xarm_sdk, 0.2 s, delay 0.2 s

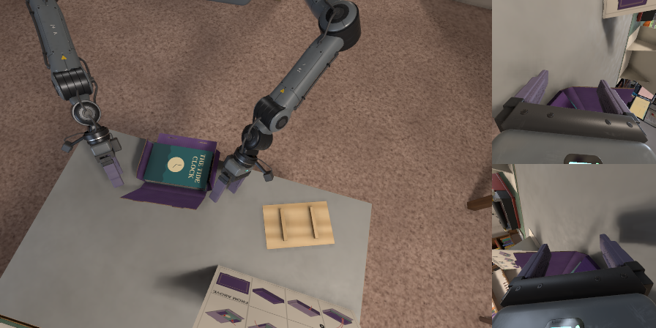R 746 -187 68, 62 36 -70, -54 -45 -71, 94. L 745 148 69, 62 -35 -70, 54 -45 71, 94. Base. Camera 975 200 890, -38 0 -93, -14 99 6
right.set_servo_cartesian([745.8, -187.1, 68.5, -134.3, -5.0, -54.9])
right.set_gripper_position(849)
left.set_servo_cartesian([745.1, 148.0, 69.3, 134.4, -5.3, 55.3])
left.set_gripper_position(848)
base.move(0.0, 0.0, 0.0)

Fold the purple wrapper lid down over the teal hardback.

right.set_servo_cartesian([755.6, -184.1, 70.5, -134.7, -5.5, -52.0])
left.set_servo_cartesian([754.7, 146.7, 70.4, 134.6, -5.5, 52.3])
base.move(0.0, 0.1, 0.0)
